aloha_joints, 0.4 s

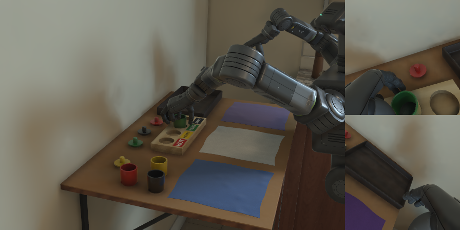R joints 117 56 -75 117 -94 88 -131, 454 -195 1083, 0 0 -100, 97 22 0, 96, tips 15 -12 123, 21 106 124, 4 106 125, -13 107 122, -28 104 102. L joints -36 135 37 114 70 -45 104, 545 224 950, 12 -29 -95, -92 -39 0, 66, tips 15 -6 124, 23 -87 125, 6 -87 125, -10 -40 64, -21 -39 57. Torso joints 211. Base. Camera -210 1457 1531, 50 -79 -36, -84 -54 1
[-0.623, 2.348, 0.646, 1.993, 1.230, -0.782, 1.810, 0.69, 0.015, -0.006, 0.124, 0.023, -0.087, 0.125, 0.006, -0.087, 0.125, -0.010, -0.040, 0.064, -0.021, -0.039, 0.057, 2.047, 0.975, -1.317, 2.040, -1.634, 1.541, -2.280, 1.00, 0.015, -0.012, 0.123, 0.021, 0.106, 0.124, 0.004, 0.106, 0.125, -0.013, 0.107, 0.122, -0.028, 0.104, 0.102, 0.211, 0.000, 0.000, 0.000]

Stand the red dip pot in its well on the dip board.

[-0.608, 2.350, 0.649, 1.989, 1.257, -0.788, 1.791, 0.69, 0.015, -0.006, 0.124, 0.023, -0.087, 0.125, 0.006, -0.087, 0.125, -0.010, -0.040, 0.066, -0.021, -0.039, 0.059, 2.047, 0.976, -1.317, 2.040, -1.634, 1.541, -2.280, 1.00, 0.015, -0.012, 0.123, 0.021, 0.106, 0.124, 0.004, 0.106, 0.125, -0.013, 0.107, 0.122, -0.028, 0.104, 0.102, 0.211, 0.000, 0.000, 0.000]
